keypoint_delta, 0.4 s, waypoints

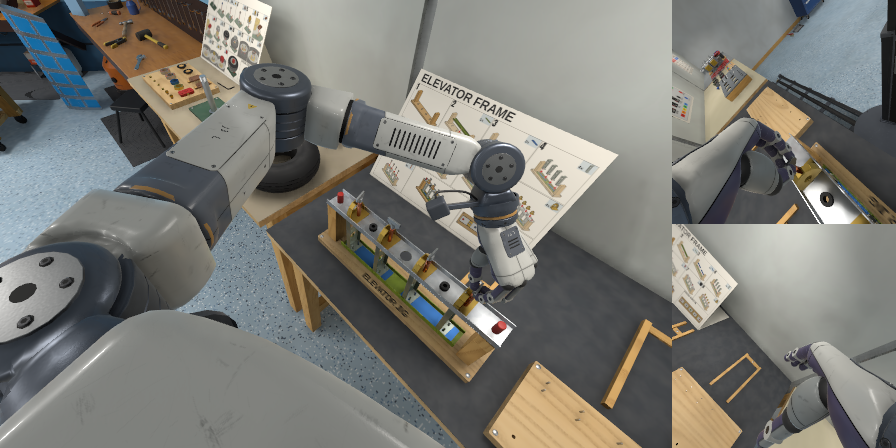R 580 149 -54, 0 100 0, 56 0 83, 96, tips 15 -12 123, 21 106 124, 4 106 125, -13 107 122, -28 104 102. L 253 479 230, -1 100 0, -44 -1 90, 0, tips 18 -40 123, 24 -58 125, 6 -51 124, -10 -40 59, -21 -40 53. Base. Camera 706, 0 79 62, 100 0 0

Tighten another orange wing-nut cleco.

R501501499499500501499500501 L499500499519500500485500500t496495498i499504499m500502499r499499497l500499499 B500500500
